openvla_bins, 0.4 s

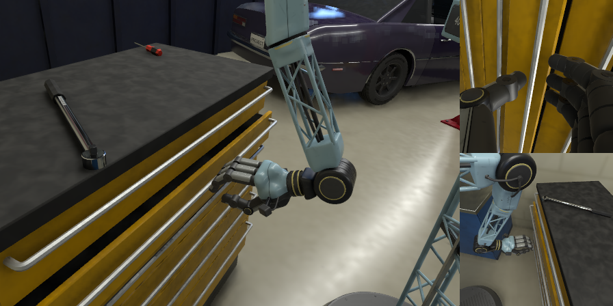R -11 94 896, -87 13 48, -34 -86 -38, 29, tips 0 -27 175, 30 25 178, 0 25 178, -30 25 178. Camera 1441, 8 -87 -49

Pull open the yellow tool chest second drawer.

120 130 144 121 136 146 50 128 128 128 128 128 128 128 128 128 128 128 128
